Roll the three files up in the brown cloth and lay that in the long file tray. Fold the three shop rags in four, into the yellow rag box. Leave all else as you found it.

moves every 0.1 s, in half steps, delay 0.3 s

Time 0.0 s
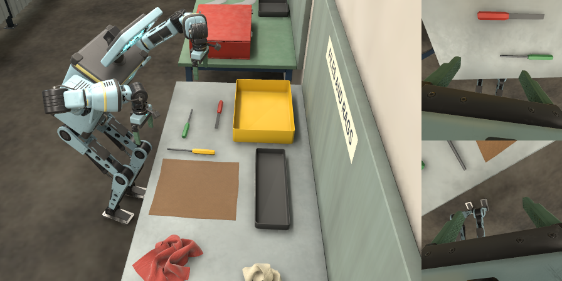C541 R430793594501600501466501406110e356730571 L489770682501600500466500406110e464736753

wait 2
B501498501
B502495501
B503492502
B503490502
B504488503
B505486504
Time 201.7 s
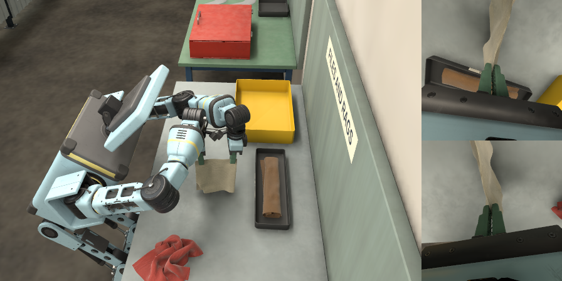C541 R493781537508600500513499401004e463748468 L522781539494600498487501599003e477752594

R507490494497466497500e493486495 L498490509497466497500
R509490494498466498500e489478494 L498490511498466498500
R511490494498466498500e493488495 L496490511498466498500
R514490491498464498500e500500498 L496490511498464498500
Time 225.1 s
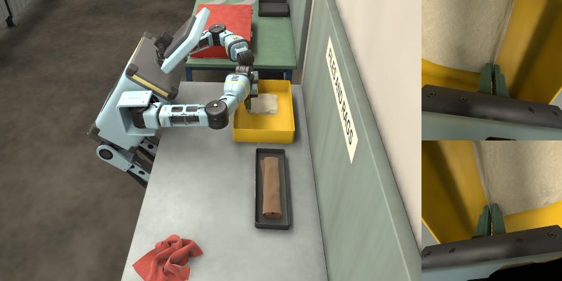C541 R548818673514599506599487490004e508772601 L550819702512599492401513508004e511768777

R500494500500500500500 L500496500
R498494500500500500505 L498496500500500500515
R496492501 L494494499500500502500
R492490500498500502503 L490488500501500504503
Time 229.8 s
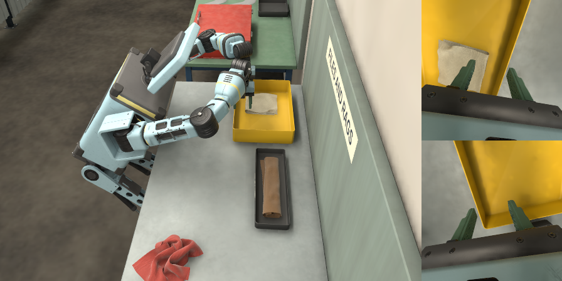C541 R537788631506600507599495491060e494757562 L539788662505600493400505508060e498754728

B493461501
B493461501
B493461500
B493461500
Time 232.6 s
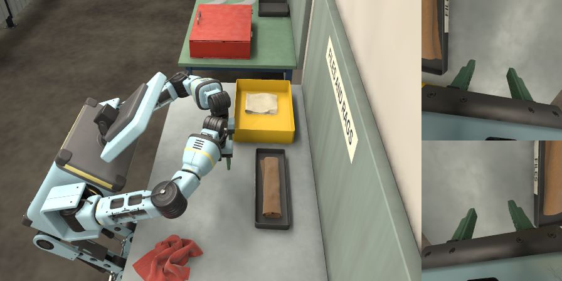C541 R510788535506600507600495492060e469757468 L512788566505600493400505507060e471754633

hold
hold
hold
hold
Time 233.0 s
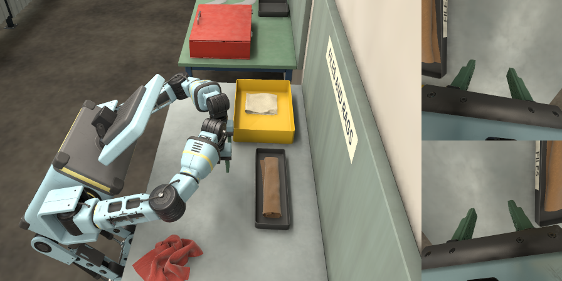C541 R509788533506600507600495492060e468757466 L511788563505600493400505507060e470754631

hold
hold
hold
R483496461498500500506 L486500474498500500506
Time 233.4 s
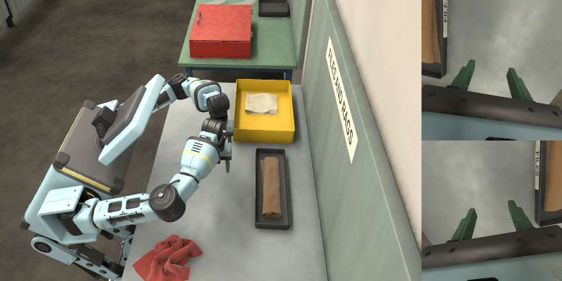C541 R509788533506600507600495492060e468757466 L511788564505600493400505507060e470754631

R468494419498500500511e487494415 L472498447498500500511
R462492402500500502500e478488400 L466498432498500502500
R460492404498500502506e469480406 L467498434498500502506
R462492410497500503500e464484412 L468498439
R461492408497500503506e463494416 L466498440498502502505
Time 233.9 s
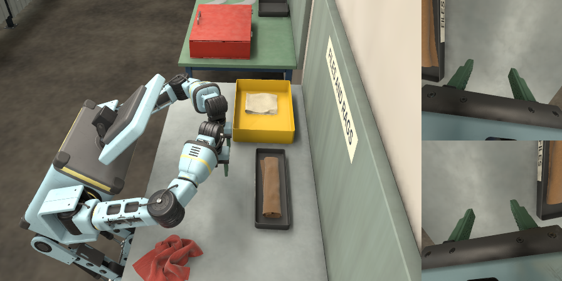C541 R505787522506600506600495492071e465756451 L508788556504600492400505507071e472753626

R461492406e462502420 L468498437
R463494408498502502505e458506423 L468498437496500501506
R463494408498502502500e453506426 L468498439496500501500
R461492408497500503506e441490429 L468500439498502502505
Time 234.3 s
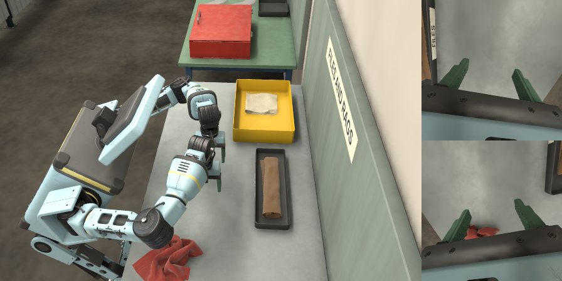C541 R496786501504600504600496492083e457754432 L500788542502600491400503508082e474751617

R461492408497500503500e438492434 L468500437498502502500
R461492408499500504505e439506436 L468498437497500503506
R463492408499500504500e440512442 L468498437
R463492408497500503506 L468498437498500500505
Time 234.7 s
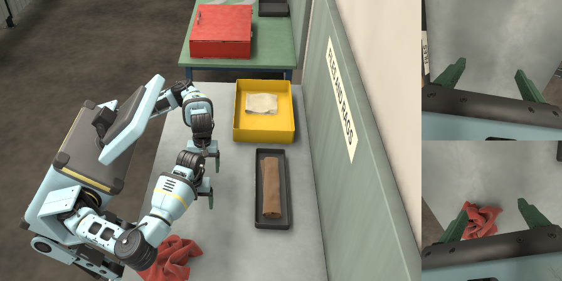C541 R487784481503600503600497492094e444754416 L493788529501599490400502508093e475750607

R461494408 L468498437498500500500
R463492408497500503505 L468498439497502503506
R463492408 L468498437e493490448
R465494416 L471498443
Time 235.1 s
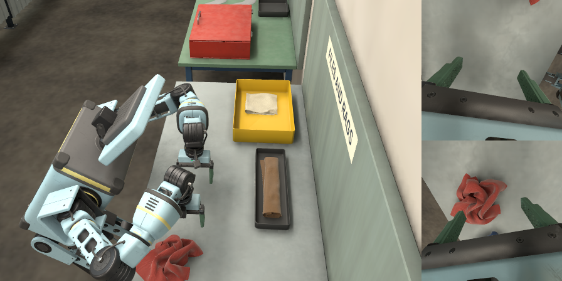C541 R479782460501600502600499492105e430758403 L485787515500599488400501508104e475748595

R478496447 L482498465498500500500
R494498483 L494500489
hold
hold
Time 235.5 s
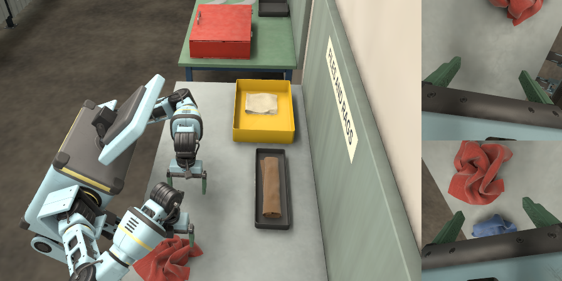C541 R471781441501600501600499492110e418762396 L478787502499599487400500509110e474747585

hold
hold
B497502500
B489509499
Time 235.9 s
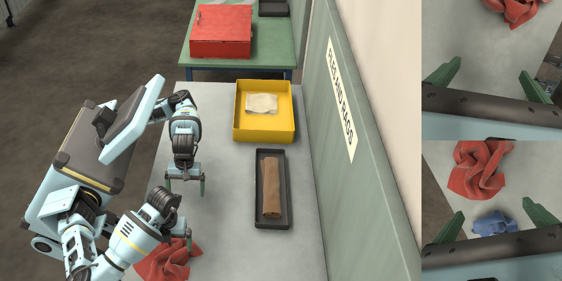C541 R471781441500600501600500492110e419762396 L478787502499599486400500509110e474747586

B479517498
R493496506498500500500 B473523497
B472523497
B477518497
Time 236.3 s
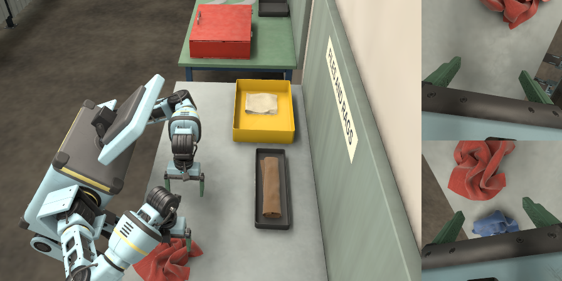C541 R468781443500600501600500491110e414762400 L476787504498599486400499509110e470747589

B488509499
hold
hold
hold
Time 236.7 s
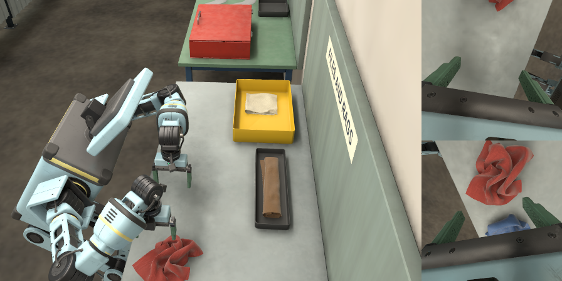C541 R456780453500600500600500491110e404762408 L464786514499599486400500510110e461747597

hold
hold
hold
hold
